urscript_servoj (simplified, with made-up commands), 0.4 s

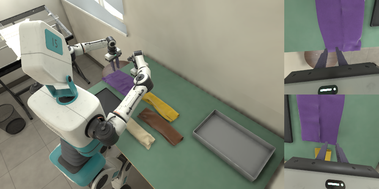R joints 97 1 -111 49 -70 80 -32, 580 -32 46, 0 0 -100, 98 -22 0, 34. L joints 95 24 -106 52 99 -83 -71, 620 247 46, 2 6 -100, -99 15 -1, 34. Torso joints 274. Base. Camera -154 -631 1025, 50 41 -76, 56 -82 -7
right: servoj([1.7008, 0.0191, -1.9346, 0.8592, -1.2277, 1.3915, -0.5654])
right: rq_move(188)
left: servoj([1.6637, 0.4117, -1.8510, 0.9037, 1.7280, -1.4482, -1.2456])
left: rq_move(187)
set_torso([0.274])
set_base([0.000, 0.000, 0.0000])

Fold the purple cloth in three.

right: servoj([1.6532, -0.0186, -1.9408, 0.7704, -1.2381, 1.3788, -0.6178])
left: servoj([1.6011, 0.3552, -1.8185, 0.7307, 1.7571, -1.4373, -1.3195])
set_base([0.000, 0.000, -0.0001])
